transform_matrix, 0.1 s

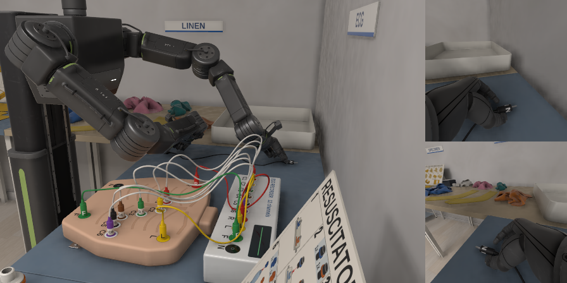R 244 199 19, -66 0 -75, 0 100 0, 14, tips 13 20 104, 13 58 105, 5 36 62, -8 34 56, -18 33 50. L 661 197 18, 65 6 -76, 8 -100 0, 13, tips 13 -22 105, 13 -57 106, 5 -36 63, -8 -34 55, -18 -33 50. Base. Camera 661 -945 431, -20 93 -30, 98 22 0
right matrix: -0.755 -0.004 -0.656 0.244 -0.003 1.000 -0.003 0.199 0.656 0.000 -0.755 0.019; gripper: 0.014; thumb: 0.013 0.020 0.104; index: 0.013 0.058 0.105; middle: 0.005 0.036 0.062; ring: -0.008 0.034 0.056; little: -0.018 0.033 0.050
left matrix: 0.758 0.083 0.647 0.661 0.062 -0.997 0.056 0.197 0.649 -0.002 -0.760 0.018; gripper: 0.013; thumb: 0.013 -0.022 0.105; index: 0.013 -0.057 0.106; middle: 0.005 -0.036 0.063; ring: -0.008 -0.034 0.055; little: -0.018 -0.033 0.050
base: 0.000 0.000 0.000

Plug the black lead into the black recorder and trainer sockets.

right matrix: -0.755 -0.002 -0.655 0.242 -0.001 1.000 -0.002 0.199 0.655 -0.001 -0.755 0.009; gripper: 0.010; thumb: 0.013 0.023 0.104; index: 0.013 0.054 0.105; middle: 0.005 0.037 0.062
left matrix: 0.753 0.086 0.653 0.662 0.064 -0.996 0.058 0.197 0.655 -0.002 -0.755 0.010; gripper: 0.007; thumb: 0.013 -0.025 0.105; index: 0.013 -0.051 0.106; middle: 0.005 -0.037 0.063; little: -0.017 -0.033 0.050
